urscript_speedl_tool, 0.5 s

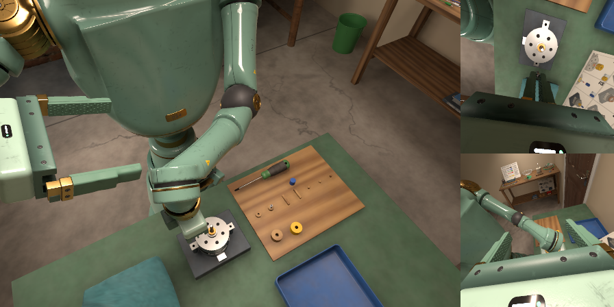R -146 285 226, 79 41 46, 49 3 -87, 110. L -86 627 234, 2 100 1, 48 0 -87, 8. Base. Camera 820, 0 82 57, 100 0 0

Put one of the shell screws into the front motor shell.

speedl(in_tool([0.000, 0.000, 0.000, 0.00, 0.00, 0.00]), a=5) # right
rq_move(0) # right
speedl(in_tool([-0.021, 0.000, 0.132, 0.00, 0.00, 0.00]), a=5) # left
rq_move(255) # left
set_base([0.000, 0.000, 0.000])
